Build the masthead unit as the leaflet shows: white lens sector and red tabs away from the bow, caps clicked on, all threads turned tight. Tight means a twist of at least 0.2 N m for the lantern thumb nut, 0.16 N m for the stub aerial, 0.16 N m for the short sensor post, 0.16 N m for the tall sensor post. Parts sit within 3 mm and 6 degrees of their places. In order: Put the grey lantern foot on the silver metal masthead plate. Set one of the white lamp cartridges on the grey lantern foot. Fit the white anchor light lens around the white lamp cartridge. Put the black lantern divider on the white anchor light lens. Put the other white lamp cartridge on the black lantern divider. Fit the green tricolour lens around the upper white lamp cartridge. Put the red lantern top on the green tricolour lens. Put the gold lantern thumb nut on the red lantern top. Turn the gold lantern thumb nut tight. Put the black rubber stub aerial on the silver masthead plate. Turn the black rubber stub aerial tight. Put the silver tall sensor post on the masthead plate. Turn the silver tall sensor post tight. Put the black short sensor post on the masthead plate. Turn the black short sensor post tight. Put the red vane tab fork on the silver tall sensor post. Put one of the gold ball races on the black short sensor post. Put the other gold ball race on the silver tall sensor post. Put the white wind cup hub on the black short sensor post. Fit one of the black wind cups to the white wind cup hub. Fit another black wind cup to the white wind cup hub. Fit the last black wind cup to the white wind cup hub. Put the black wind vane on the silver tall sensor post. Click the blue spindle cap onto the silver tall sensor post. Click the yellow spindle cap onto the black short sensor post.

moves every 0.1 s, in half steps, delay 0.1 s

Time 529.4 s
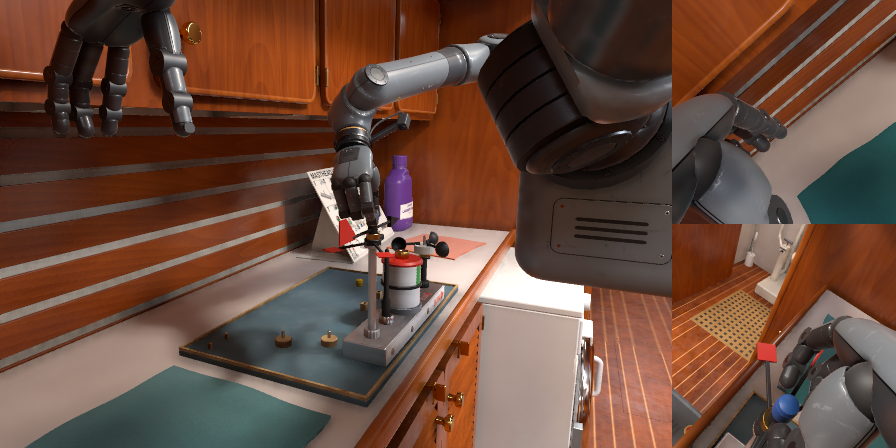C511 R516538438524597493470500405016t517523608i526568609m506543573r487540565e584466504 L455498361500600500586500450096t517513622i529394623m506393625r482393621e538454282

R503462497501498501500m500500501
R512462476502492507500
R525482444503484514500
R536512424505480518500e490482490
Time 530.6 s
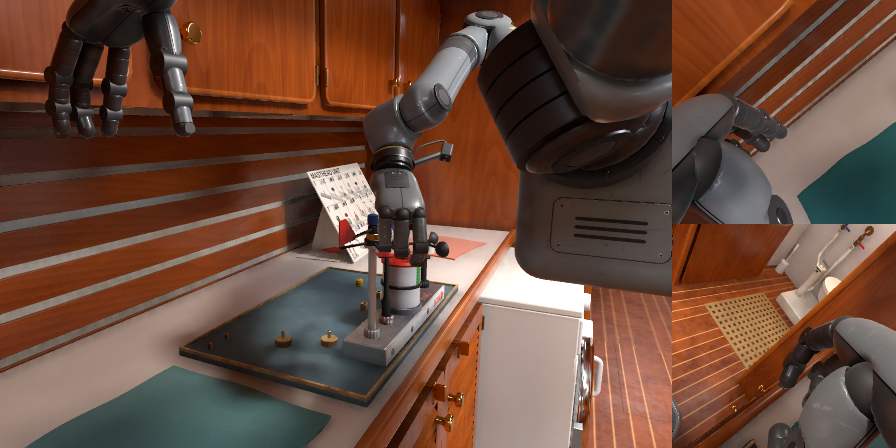C511 R526547414500600500496500400016t517524608i526569609m506544575r487540567e575456497 L455498361500600500586500450096t517513622i529394623m506393625r482393621e538454282

hold
hold
R500500500
hold
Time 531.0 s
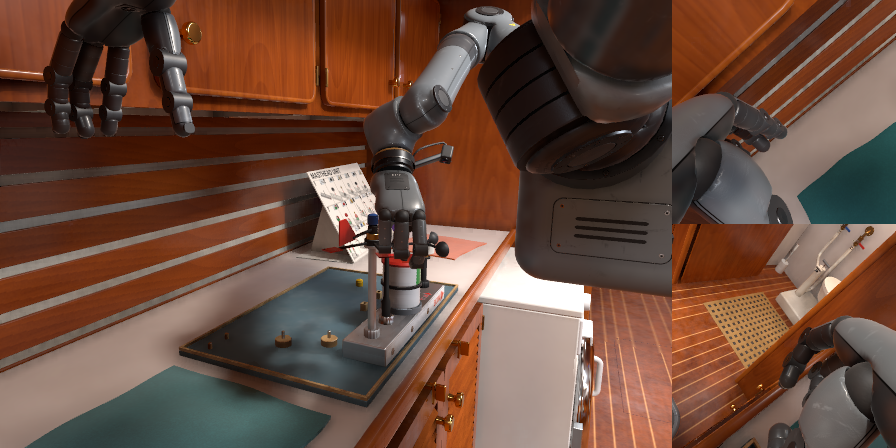C511 R526548414500600500496500400016t517524608i526569609m506544575r487540567e575455497 L455498361500600500586500450096t517513622i529394623m506393625r482393621e538454282

R496500496
R493500496
R493500496
R494500497
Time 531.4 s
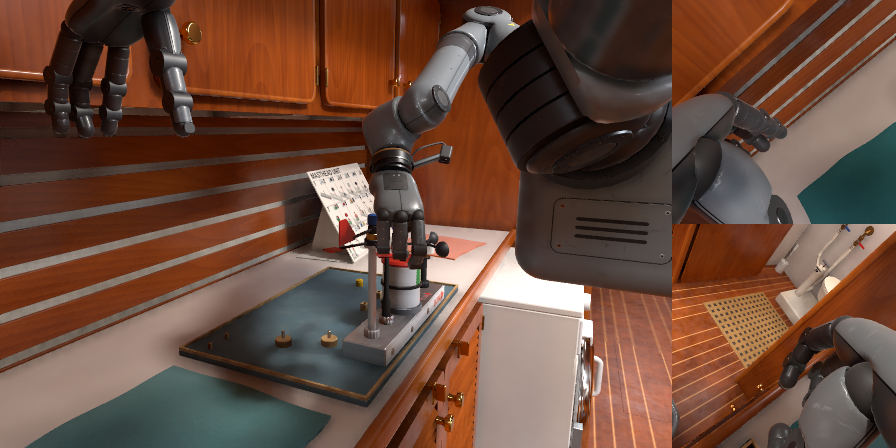C511 R525548414500600500496500400016t517524608i526569609m506544575r487540567e574455496 L455498360500600500586500450096t517513622i529394623m506393625r482393621e538454282

R494500497
R494500497
R494500497
R493500496
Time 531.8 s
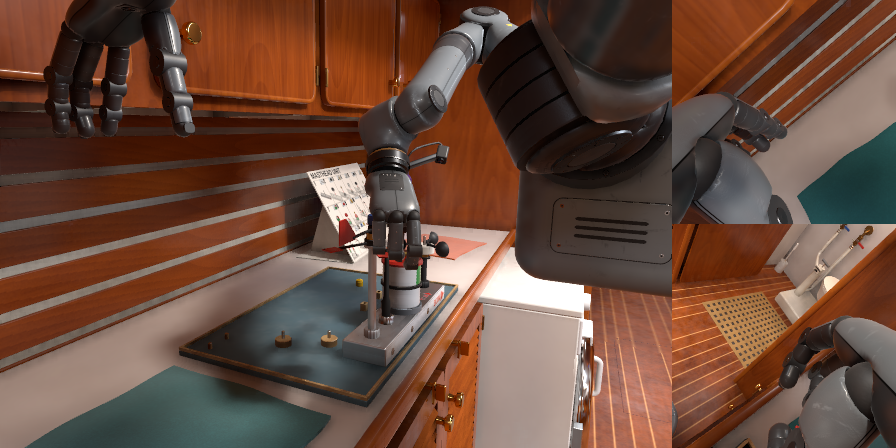C511 R524548413500600500496500400016t517524608i526569609m506544575r487540567e572456496 L455498361500600500586500450096t517513622i529394623m506393625r482393621e538454282

R491500497
R493500499
hold
hold
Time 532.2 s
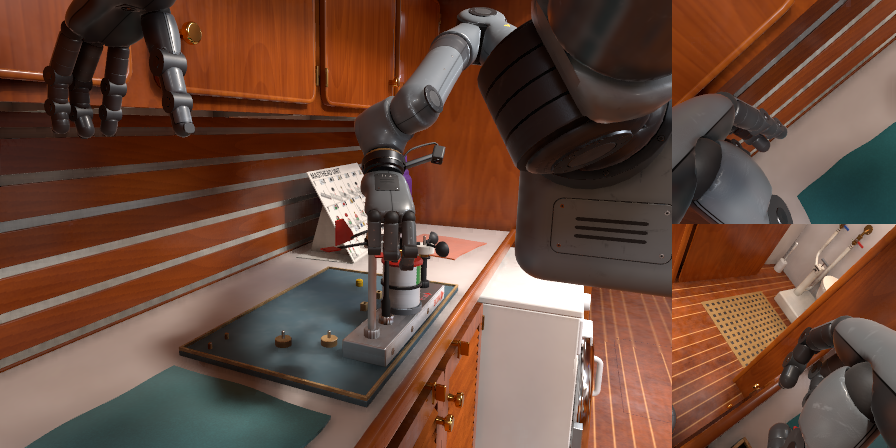C511 R522548413500600500496500400016t517524608i526569609m506544575r487540567e571456495 L455498361500600500586500450096t517513622i529394623m506393625r482393621e538454282

R504500501
R509500503
R510500504
R510500504
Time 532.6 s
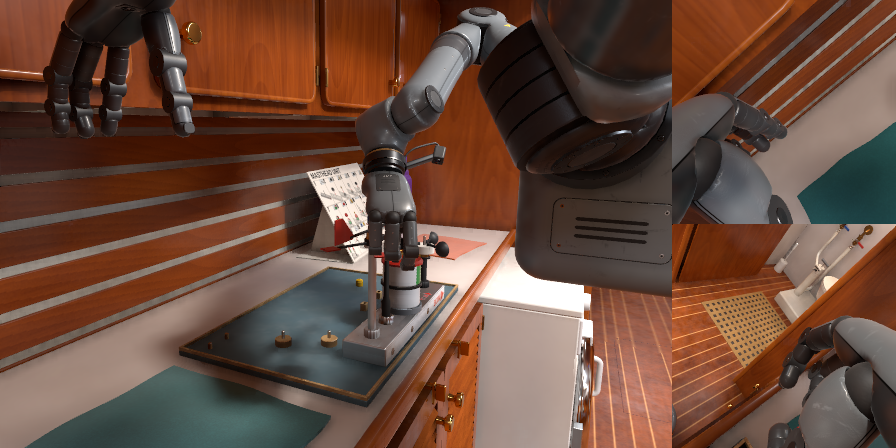C511 R523548413500600500496500400016t517524608i526569609m506544575r487540567e571456496 L455498361500600500586500450096t517513622i529394623m506393625r482393621e538454282

hold
hold
R500494500i500501500
R500468500t500499500
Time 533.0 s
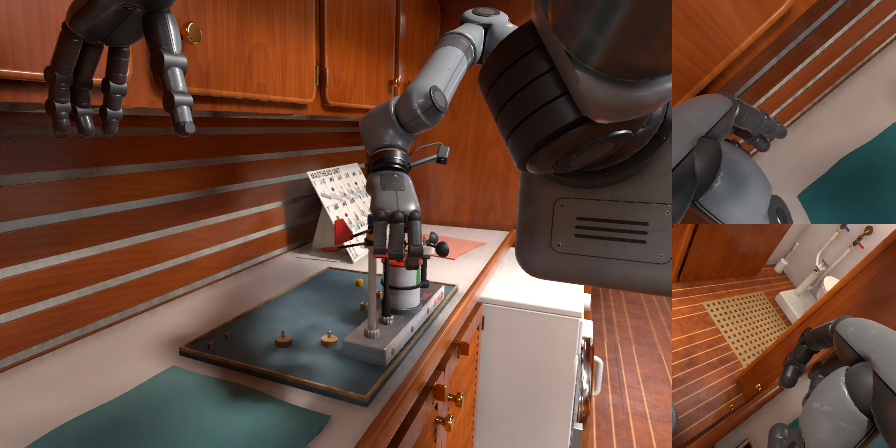C511 R524548413500600500496500400016t517524608i526569609m506544575r487540567e573456496 L455498361500600500586500450096t517513622i529394623m506393625r482393621e538454282

R501438501i500501500e533484503
R500410508500502500500i500501500e550480505
R499394521500506500500e563484509
R496396545499506499500e574492515
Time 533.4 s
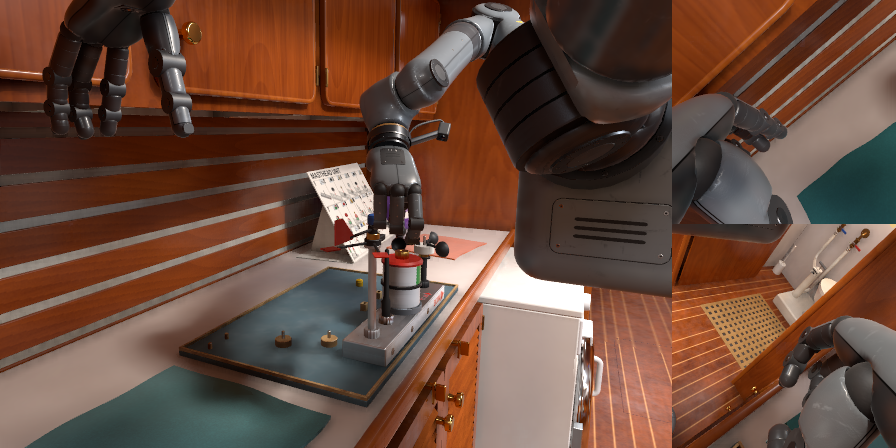C511 R524536414500600500495500400017t517523608i526570609m506544575r487540567e579453497 L455498361500600500586500450096t517513622i529394623m506393625r482393621e538454282

R493414572499506499500
R489456599499506499500
R486500618499506499500
R486538621499506499500
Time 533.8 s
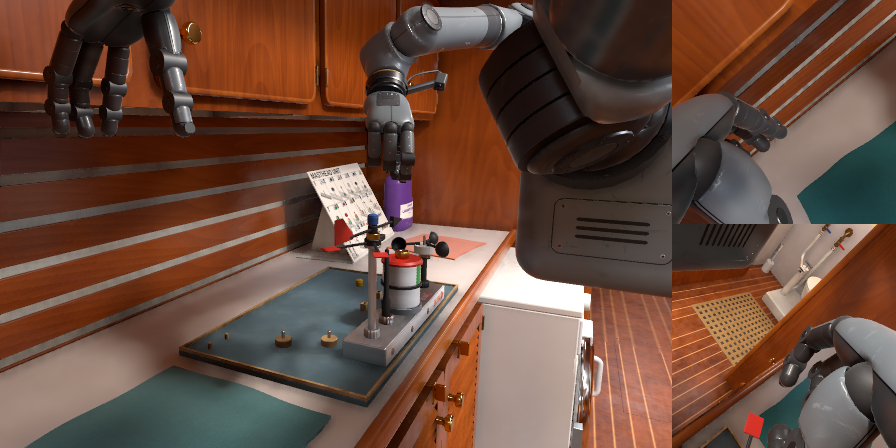C511 R523519428499600499490499400018t517523608i526570609m506544575r487540567e595454500 L455498360500600500586501450096t517513622i529394623m506393625r482393621e538454282

R487558616499506499500e530532515
R488568609499506499500e517526511
R489572608501506499500
R489572605501506499500
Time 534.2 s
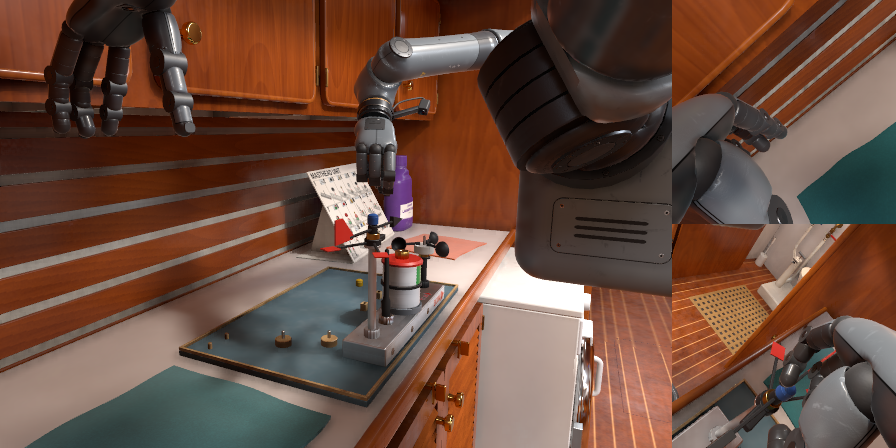C511 R520529453499600496486496401018t517523608i526570609m506544575r487540567e602462504 L455498361499600500586501450096t517513622i529394623m506393625r482393621e538454282

R489574605500506500500
R488572607500506500500
R491572606500506500500e480524509
R489572605500506500500e473524508
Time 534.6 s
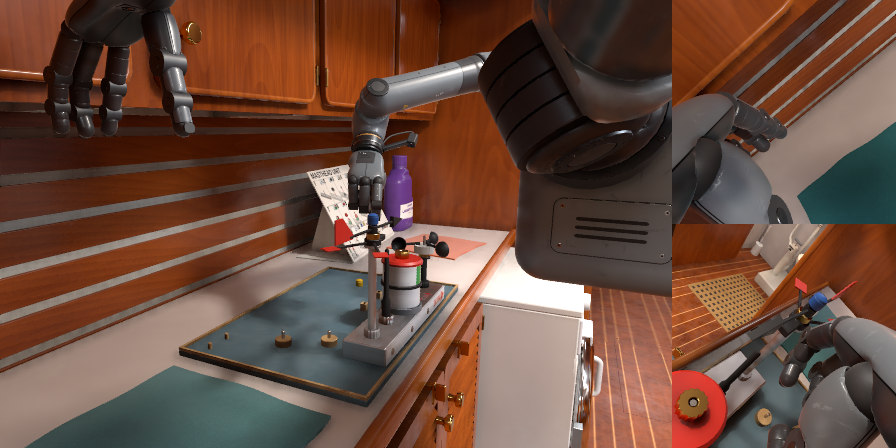C511 R518544475499600496482496402018t517523608i526570609m506544575r487540567e601468506 L455498361499600500586501450096t517513622i529394623m506393625r482393621e538454282

R488570604501506501500e468530508
R488570604501506501500e465536508
R489570602500506500500e461542507
R491572604500506500500e452546504
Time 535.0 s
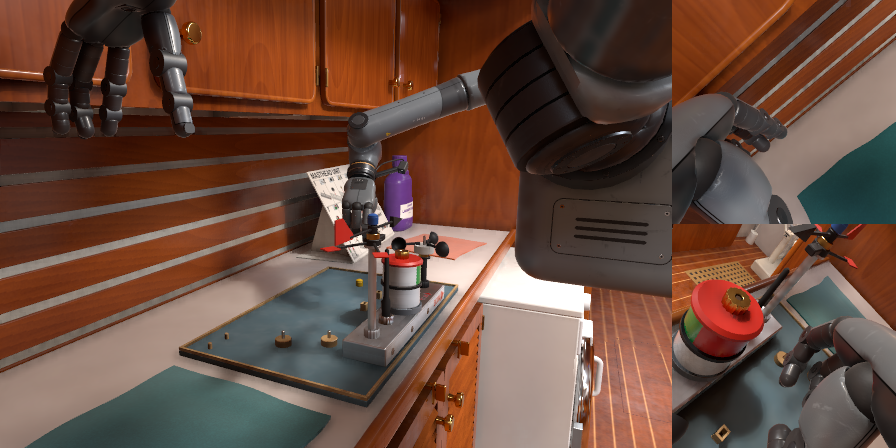C511 R515560497499600495477495403018t517523608i526570609m506544575r487540567e595475508 L455498361499600500586501450096t517513622i529394623m506393625r482393621e538454282

R488570604500506500500e452562502
R488568601501506501500e450576500
R490568589500506500500e452584493
R494568568500506500500e451582487
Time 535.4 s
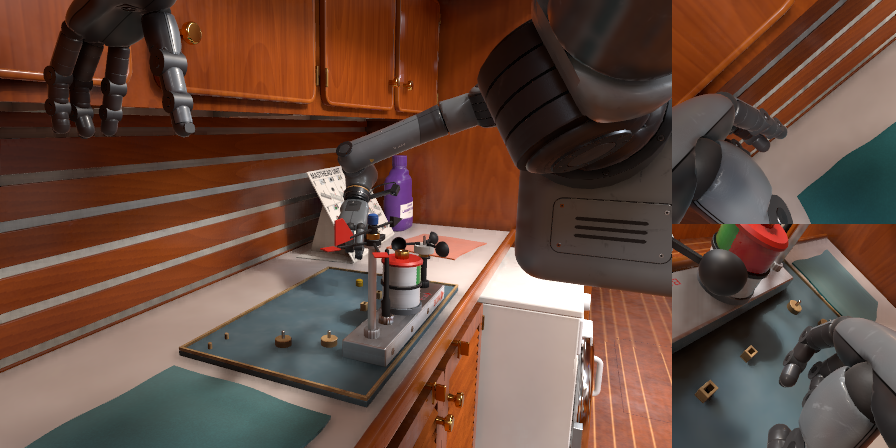C511 R513575520499600494473494404018t517523608i526570609m506544575r487540567e584488509 L455498361499600500586501450096t517513622i529394623m506393625r482393621e538454282

R496562543e458570483
R498536520501502501500
R499512504
hold
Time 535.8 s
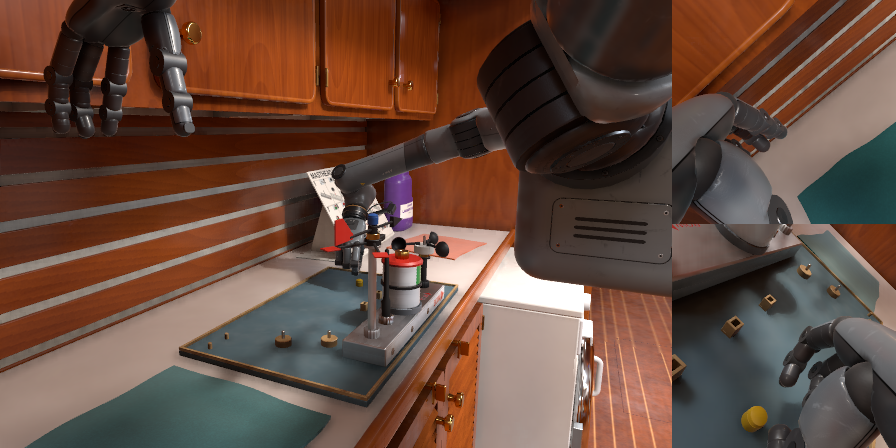C511 R512587530498600493470493405018t517523608i526570609m506544575r487540567e575503506 L455498361500600500586500450096t517513622i529394623m506393625r482393621e538454282

hold
R499498501
hold
R503510500
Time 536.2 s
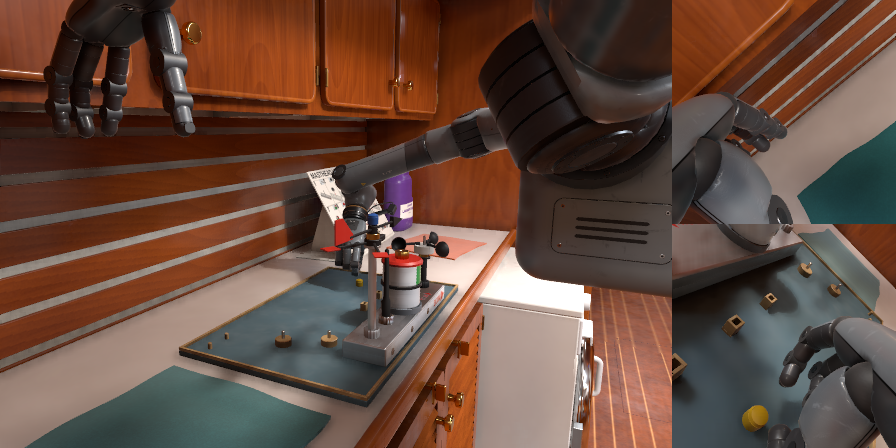C511 R512587530498600494470493405018t517523608i526570609m506544575r487540567e575503506 L455498361500600500586500450096t517513622i529394623m506393625r482393621e538454282

R510526498
R510536498t500505500i499495500
R506532500
R501522499i499495500
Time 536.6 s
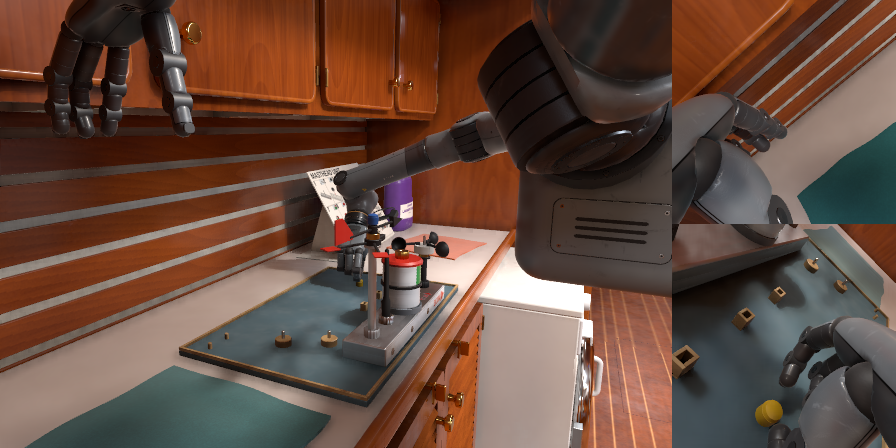C511 R514592530498600494470493405016t517524608i526569609m506544575r487540567e575505505 L455498361500600500586500450096t517513622i529394623m506393625r482393621e538454282

R500510500i499495500
Rt500501500i499495500
Rt500502500i499495500
Rt500503500i499495500
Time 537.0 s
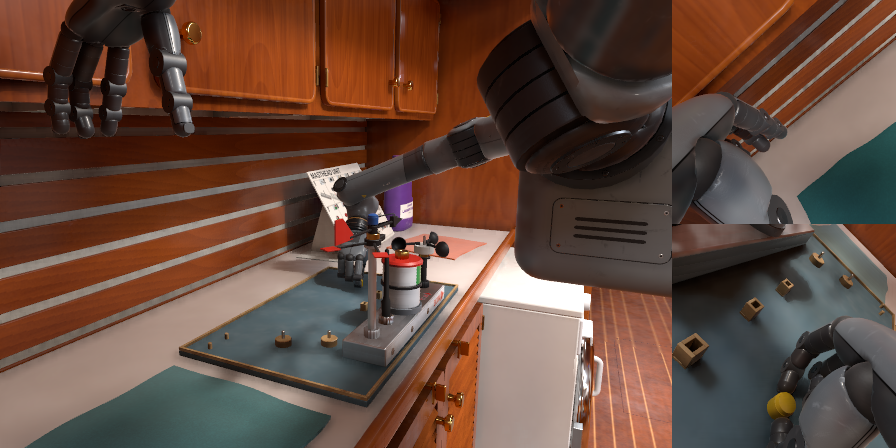C511 R514595530498600494470493405008t517528608i525562609m506544575r487540567e574507505 L455498361500600500586500450096t517513622i529394623m506393625r482393621e538454282

Rt500503500i499495500
Rt501500499i500499499
Rt501503498i500496497m500500498r500500498
Rt501507496i499493495m500500497r500500497
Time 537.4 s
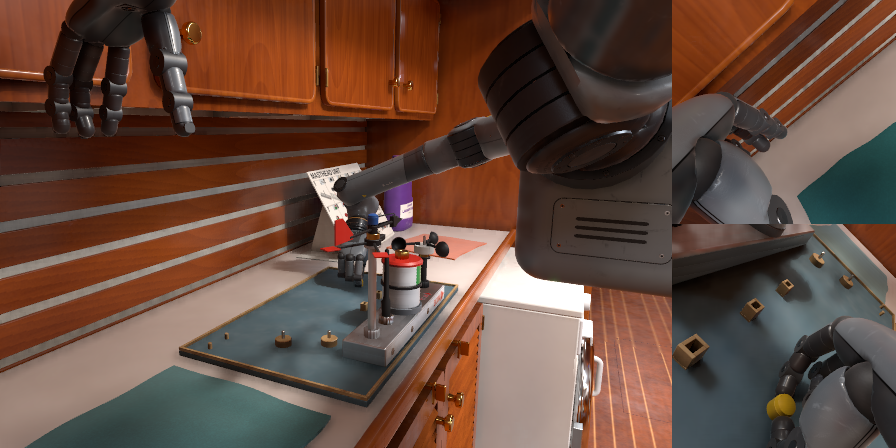C511 R514594530498600494470494405005t517529608i525558610m506544575r487540567e574507505 L455498361500600500586500450096t517513622i529394623m506393625r482393621e538454282

Rt501509496m500500497r500500497
Rt501509497i499491496m500500497r500500497
R500486500500498500500m500500497r500500497
R501460499500496500500m500500497r500500497
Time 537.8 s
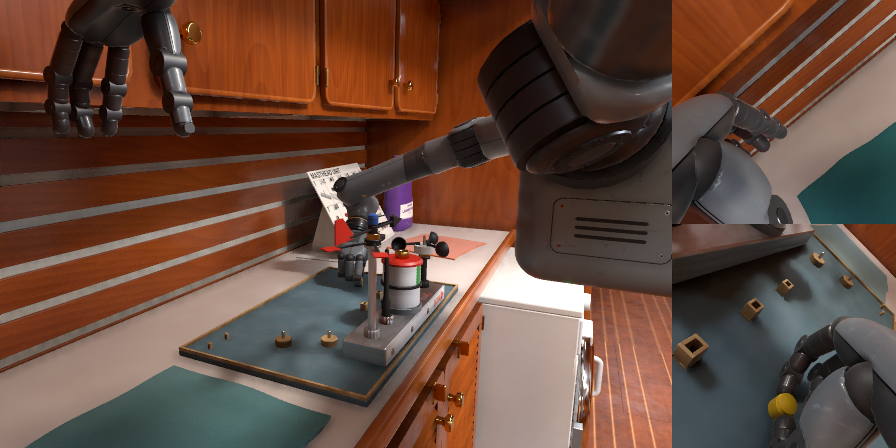C511 R514595530498600494470494405004t517530607i525558608m506544571r487540563e574507505 L455498361500600500586500450096t517513622i529394623m506393625r482393621e538454282

R504432496500492500500m500500497r500500497
R510410493500488500500e530440517
R519400485500484500500t502509496m500500497r500501497
R533398473500484500500
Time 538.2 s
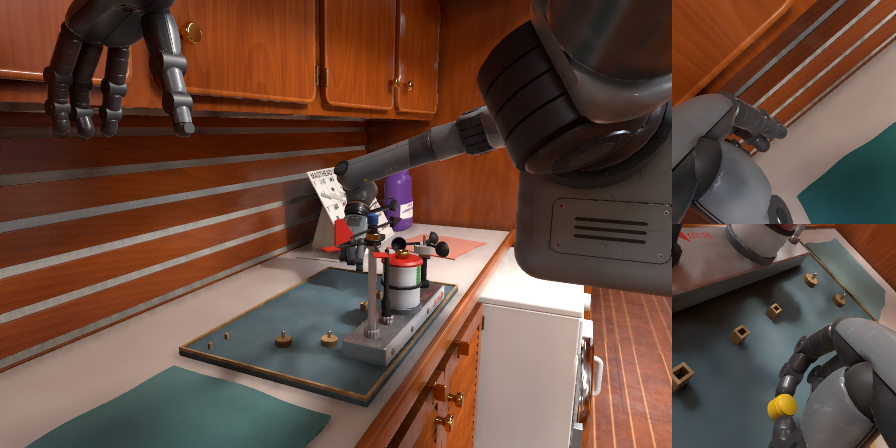C511 R515582529498600494476494403004t516530608i525557609m506544568r487540560e579499508 L455498361500600500586500450096t517513622i529394623m506393625r482393621e538454282

R547406462500484500500m500500497
R562420451499484499500m500501498r500501499
R575436444499482499500e585446497
R581452436499482499500e586452490
